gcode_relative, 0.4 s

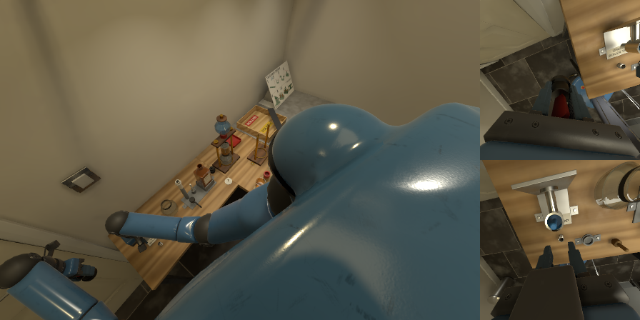R 504 94 120, 0 0 -100, 9 -100 0, 32. L 535 308 179, -1 0 -100, -44 -90 0, 33. Base. Camera 78 -56 914, 40 -46 -79, -75 -66 0

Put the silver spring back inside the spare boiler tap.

T1 G91 G1 X-16.4 Y-2.0 Z-57.9
T2 G91 G1 X0.0 Y0.0 Z0.0 A0.0 B0.0 C0.0 S20.0
